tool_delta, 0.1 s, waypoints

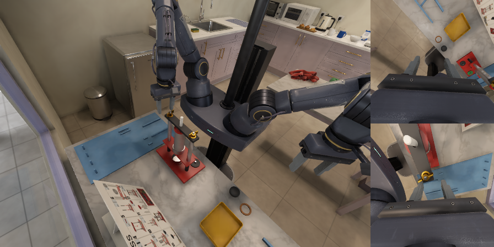R -43 465 560, 0 100 0, -87 0 -49, 46. L 391 397 254, 0 100 0, -99 0 12, 63. Base. Camera 762, 7 70 72, 100 -9 0

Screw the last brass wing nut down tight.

R522495499500500490501 L501500500500500500500 B500500500
